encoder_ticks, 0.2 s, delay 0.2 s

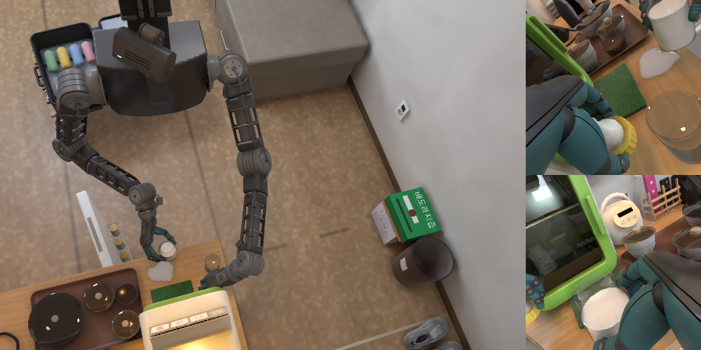R joints -2 20 -37 117 153 55 -66, 511 -65 691, 55 59 -59, 73 -68 1, 51, tips 15 13 124, 21 79 125, 4 80 125, -12 76 122. L joints 55 9 -38 45 69 -75 -69, 658 79 676, 1 0 -100, -12 99 0, 46, tips 15 -25 124, 21 -86 126, 4 -87 125, -12 -79 122. Torso joints 390. Base. Camera 944 -30 2274, -37 21 -90, 25 96 13
2030,2278,1632,3376,3793,2676,1292,51,15,13,124,21,79,125,4,80,125,-12,76,122,2673,2151,1613,2561,2835,1192,1268,46,15,-25,124,21,-86,126,4,-87,125,-12,-79,122,390,0,0,2048

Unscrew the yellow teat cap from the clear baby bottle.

2033,2278,1632,3374,3797,2672,1292,37,17,53,112,20,56,120,4,66,121,-11,70,121,2672,2110,1617,2444,2833,1250,1186,31,19,-59,111,20,-63,123,6,-72,122,-12,-78,122,390,0,0,2048
